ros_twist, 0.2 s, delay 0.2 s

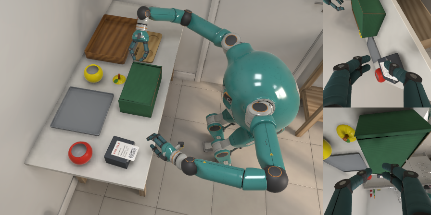R 616 -220 971, 19 62 -76, -95 32 2, 22, tips 0 -20 146, 12 19 147, -12 19 147. L 575 279 929, 59 -69 -42, -12 44 -89, 30, tips 0 24 146, 12 -23 146, -12 -23 147. Base. Camera 613 795 1968, -8 -56 -82, -100 9 3

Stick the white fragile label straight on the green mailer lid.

right_twist: {linear: {x: 0.000, y: 0.000, z: 0.000}, angular: {x: 0.00, y: 0.00, z: 0.00}}
right_gripper: {position: 0.021}
right_thumb: {thumb_x: 0.000, thumb_y: 0.000, thumb_z: 0.000}
right_index: {index_x: 0.000, index_y: 0.000, index_z: 0.000}
right_middle: {middle_x: 0.000, middle_y: 0.000, middle_z: 0.000}
left_twist: {linear: {x: 0.061, y: 0.082, z: -0.034}, angular: {x: -0.41, y: 0.31, z: 0.47}}
left_gripper: {position: 0.030}
left_thumb: {thumb_x: 0.000, thumb_y: 0.000, thumb_z: 0.000}
left_index: {index_x: 0.000, index_y: 0.000, index_z: 0.000}
left_middle: {middle_x: 0.000, middle_y: 0.000, middle_z: 0.000}
cmd_vel: {linear: {x: 0.000, y: 0.000}, angular: {z: 0.00}}
